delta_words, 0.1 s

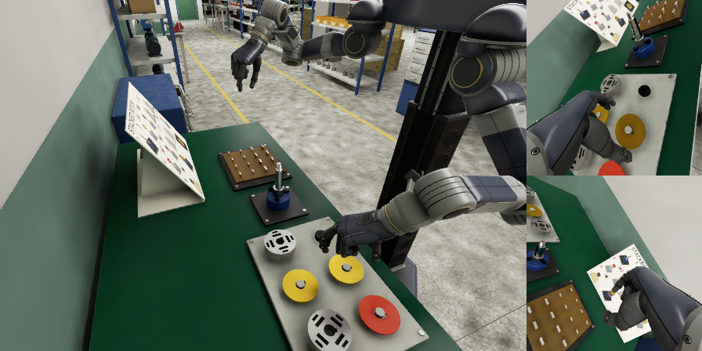R -57 262 878, -15 99 3, -64 -7 -77, 24, tips 15 20 124, 15 75 126, 6 43 74, -10 40 66, -21 39 60. L 190 488 394, 0 100 0, 94 0 -35, 91, tips 15 6 124, 24 -100 125, 6 -100 125, -10 -41 66, -21 -39 59. Base. Camera 564, -1 58 82, 100 1 0

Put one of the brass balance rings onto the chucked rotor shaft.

R right 13 down 34 near 12 tipaway 1 ccw 9 tipleft 2 close 1t500499500i500499500m500501500r500500499l500499500 L down 32 near 1 tipaway 0 open 1t500500500i501500500m500500500r500500500l500500500 B500500500
